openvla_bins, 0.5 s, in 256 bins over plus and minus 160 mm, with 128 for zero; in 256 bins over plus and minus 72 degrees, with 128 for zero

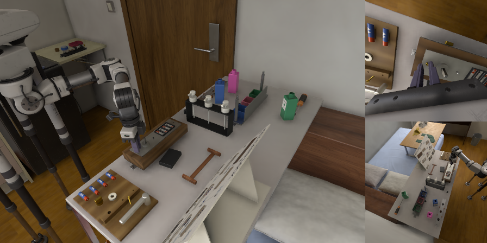R -175 101 922, 7 80 59, 13 -59 79, 14. Base. Camera 679, -7 -81 -59

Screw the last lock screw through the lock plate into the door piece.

127 155 85 122 64 82 51 128 128 128
